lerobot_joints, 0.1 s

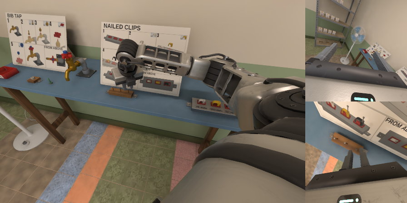R joints 60 48 -59 99 -129 88 57, 535 -270 64, 39 -10 -92, -25 -97 0, 21. L joints 7 55 71 127 -106 86 17, 326 499 424, 99 9 -7, 10 -97 23, 110. Torso joints 374. Head -40 44. Camera 102 -53 431, 55 -46 -70, -64 -77 0
{"right_j1.pos": 59.7, "right_j2.pos": 48.2, "right_j3.pos": -58.9, "right_j4.pos": 99.4, "right_j5.pos": -128.5, "right_j6.pos": 87.8, "right_j7.pos": 57.3, "right_grip.pos": 19, "left_j1.pos": 6.5, "left_j2.pos": 54.9, "left_j3.pos": 71.4, "left_j4.pos": 126.7, "left_j5.pos": -105.9, "left_j6.pos": 85.9, "left_j7.pos": 17.3, "left_grip.pos": 100, "t1.pos": 374.2, "pan.pos": -40.0, "tilt.pos": 44.4}

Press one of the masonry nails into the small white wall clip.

{"right_j1.pos": 59.2, "right_j2.pos": 47.6, "right_j3.pos": -59.2, "right_j4.pos": 97.5, "right_j5.pos": -129.2, "right_j6.pos": 86.3, "right_j7.pos": 56.5, "right_grip.pos": 19, "left_j1.pos": 6.5, "left_j2.pos": 54.9, "left_j3.pos": 71.4, "left_j4.pos": 126.7, "left_j5.pos": -105.8, "left_j6.pos": 85.9, "left_j7.pos": 17.3, "left_grip.pos": 100, "t1.pos": 374.2, "pan.pos": -40.0, "tilt.pos": 44.4}
